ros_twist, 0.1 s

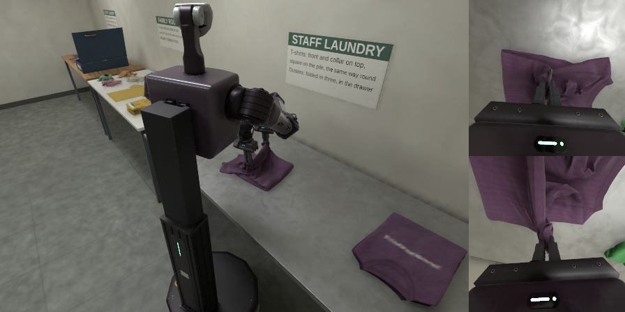R 577 -23 937, 18 0 -98, -9 100 -2, 6. L 371 -26 920, 5 -8 -100, 10 99 -7, 7. Base. Camera -641 -612 1693, 70 47 -54, 53 -84 -4

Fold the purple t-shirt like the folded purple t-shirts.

right_twist: {linear: {x: -0.010, y: 0.083, z: -0.083}, angular: {x: -0.04, y: -0.01, z: -0.19}}
right_gripper: {position: 0.007}
left_twist: {linear: {x: -0.006, y: 0.075, z: -0.069}, angular: {x: -0.36, y: 0.13, z: -0.09}}
left_gripper: {position: 0.004}
cmd_vel: {linear: {x: 0.000, y: 0.000}, angular: {z: 0.00}}
